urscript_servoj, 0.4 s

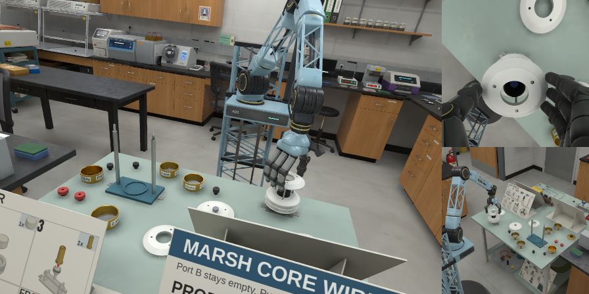R joints -36 35 -20 103 16 45 49, 677 237 150, 0 0 -100, 76 -65 0, 115, tips 0 -71 176, 30 60 178, 0 67 178, -30 61 178. Torso joints 517. Base. Camera 1526 151 619, -89 -17 -43, -24 96 11
servoj([-0.6273, 0.6080, -0.3451, 1.7979, 0.2746, 0.7802, 0.8546])
rq_move(63)
set_thumb([0.000, -0.071, 0.176])
set_index([0.030, 0.060, 0.178])
set_middle([0.000, 0.067, 0.178])
set_ring([-0.030, 0.061, 0.178])
set_torso([0.517])
set_base([0.000, 0.000, 0.0000])

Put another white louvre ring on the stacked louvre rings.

servoj([-0.6088, 0.6640, -0.3204, 1.8110, 0.2983, 0.7115, 0.8352])
rq_move(88)
set_thumb([0.000, -0.056, 0.177])
set_index([0.030, 0.057, 0.179])
set_middle([0.000, 0.053, 0.179])
set_ring([-0.030, 0.054, 0.178])
